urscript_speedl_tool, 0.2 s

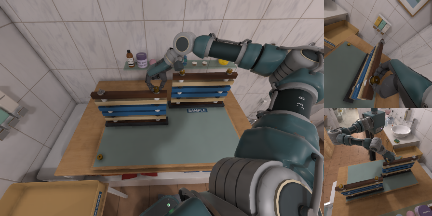R -26 373 439, 0 100 1, -99 0 10, 17, tips 14 31 123, 25 64 125, 6 63 125, -10 41 57, -21 40 52. Base. Head -32 50. Camera 1519, 0 76 65, 100 0 0

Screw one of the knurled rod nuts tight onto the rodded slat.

speedl(in_tool([0.002, -0.001, 0.000, 0.03, 0.02, 1.57]), a=5)
rq_move(249)
set_thumb([-0.004, -0.010, 0.010])
set_index([0.001, 0.005, 0.005])
set_middle([0.001, 0.007, 0.006])
set_ring([-0.005, 0.004, -0.005])
set_little([-0.002, 0.004, -0.005])
set_base([0.000, 0.000, 0.00])
set_head([0.00, 0.00])
